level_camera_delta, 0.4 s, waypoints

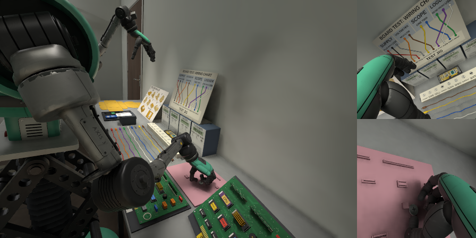R 141 473 579, 0 100 -2, 100 0 -6, 17, tips 17 24 107, 17 70 108, 6 44 74, -10 40 66, -21 39 59. L -191 -20 930, 0 100 0, -82 0 -57, 96, tips 15 12 123, 21 -106 124, 4 -106 125, -13 -107 122, -28 -104 102. Base. Camera 478, 3 31 95, 100 -9 0

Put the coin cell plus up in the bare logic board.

R500509499500500500501t500499501m500500500r500500500l501499499 L500500500 B500500500
